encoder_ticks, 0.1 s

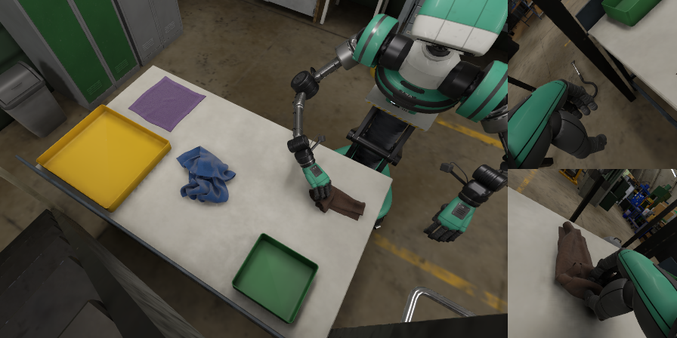R joints 44 35 -41 89 86 -60 -51, 531 -63 22, 7 26 -96, 25 93 27, 7, tips 16 40 121, 21 61 124, 4 63 124, -13 62 122, -27 64 109. L joints 25 53 -4 125 48 -90 30, 480 295 150, -2 -1 -100, -100 0 2, 41, tips 15 -19 124, 21 -75 125, 4 -74 125, -13 -75 122, -28 -77 109. Torso joints 230. Base. Camera 1090 26 1044, -40 -30 -86, -62 79 1
2548,2441,1586,3060,3027,1364,1467,7,16,40,121,21,61,124,4,63,124,-13,62,122,-27,64,109,2327,2657,2004,3467,2590,1024,2384,41,15,-19,124,21,-75,125,4,-74,125,-13,-75,122,-28,-77,109,230,0,0,2048

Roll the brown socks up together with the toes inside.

2551,2435,1582,3054,3023,1365,1468,0,17,45,120,21,57,123,4,61,124,-13,60,122,-27,61,109,2329,2656,2003,3466,2590,1024,2384,40,15,-19,124,21,-74,125,4,-75,125,-13,-75,122,-28,-77,109,230,0,0,2048
